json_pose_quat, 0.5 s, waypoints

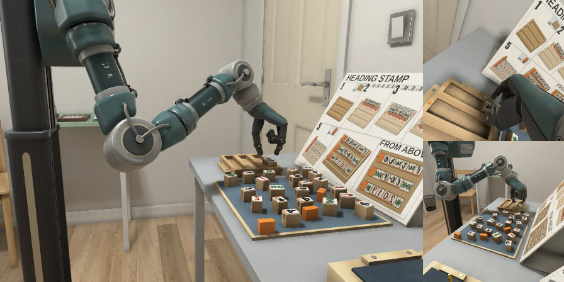R 516 -106 58, -1 2 -100, 100 -1 -1, 17, tips 15 24 124, 15 70 125, 6 43 74, -10 40 66, -22 39 59. Base. Camera 196 -936 263, 19 96 -20, 98 -19 0
{"arm": {"position": [0.516, -0.106, 0.058], "rotation": [0.012, -0.712, -0.702, -0.004], "gripper": 0.017, "thumb": [0.015, 0.024, 0.124], "index": [0.015, 0.070, 0.125], "middle": [0.006, 0.043, 0.074], "ring": [-0.010, 0.040, 0.066], "little": [-0.022, 0.039, 0.059]}, "base": [0.000, 0.000, 0.000]}

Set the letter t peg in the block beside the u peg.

{"arm": {"position": [0.566, -0.167, 0.069], "rotation": [0.007, -0.807, -0.591, -0.001], "thumb": [0.015, 0.025, 0.124], "index": [0.015, 0.069, 0.125], "ring": [-0.010, 0.041, 0.065], "little": [-0.021, 0.039, 0.059]}}
